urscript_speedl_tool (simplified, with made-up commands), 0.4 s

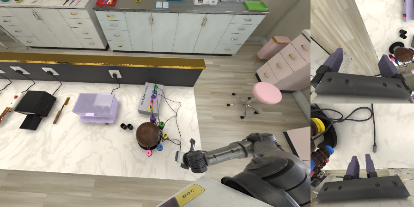R 148 718 -14, -27 96 10, 93 29 -24, 20. L -484 341 -142, 0 100 0, 63 0 78, 94. Base. Head -26 64. Camera 820, 0 90 44, 100 0 0

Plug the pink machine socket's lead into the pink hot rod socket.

right: speedl(in_tool([-0.013, 0.048, 0.024, -0.59, -0.15, 0.15]), a=5)
right: rq_move(202)
left: speedl(in_tool([0.000, 0.000, 0.000, 0.00, 0.00, 0.00]), a=5)
left: rq_move(0)
set_base([0.000, 0.000, 0.000])
set_head([0.00, 0.00])
